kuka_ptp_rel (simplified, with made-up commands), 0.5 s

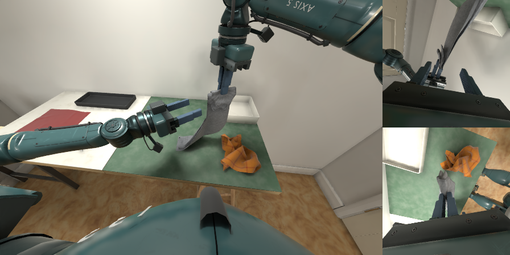R joints 110 16 -86 78 -73 103 -56, 478 -38 990, 1 0 -100, -86 -51 -1, 7. L joints 62 64 -78 135 149 16 112, 428 53 949, 58 -82 5, 81 56 -15, 70. Torso joints 244. Base. Camera 111 11 1175, 71 9 -70, 13 -99 0

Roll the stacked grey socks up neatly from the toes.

R: PTP_REL {A1 -0.06, A2 0.04, A3 0.00, A4 0.12, A5 -0.05, A6 -0.05, A7 0.07}
R: GRIP(6.1)
L: PTP_REL {A1 4.69, A2 -5.28, A3 -4.00, A4 -3.80, A5 -1.27, A6 0.67, A7 1.17}
